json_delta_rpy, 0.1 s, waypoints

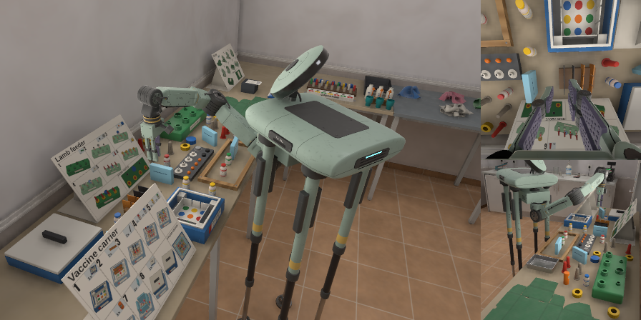R 394 473 230, 0 -1 -100, -59 81 0, 26. Base. Camera -730 871 949, 68 -50 -53, -55 -83 7

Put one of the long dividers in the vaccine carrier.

{"arm": {"position": {"x": -14.7, "y": 55.1, "z": -9.6}, "rotation": {"roll": 0.7, "pitch": -0.2, "yaw": -0.2}, "grip": 0.20}, "base": {"forward": 0.8, "left": -0.1, "turn_left": 0.0}}
